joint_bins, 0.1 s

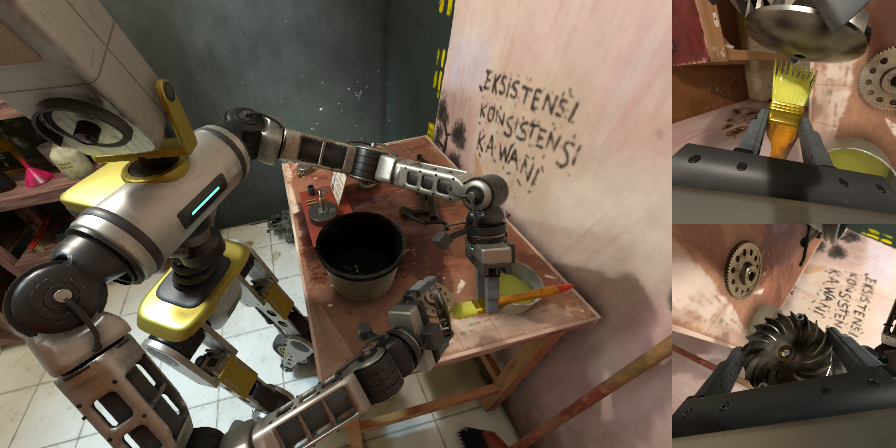R joints 35 20 -46 90 -105 38 -164, 517 60 923, 37 87 -32, -43 47 77, 106. L joints 64 23 -51 67 -106 77 -134, 602 92 941, 22 -49 -84, -20 83 -53, 40. Torso joints 418. Base. Camera 479 -292 1474, -30 66 -69, 94 33 -9

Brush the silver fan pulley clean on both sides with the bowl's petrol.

128 128 128 128 128 128 128 222 127 129 128 131 128 128 130 69 128 128 128 128
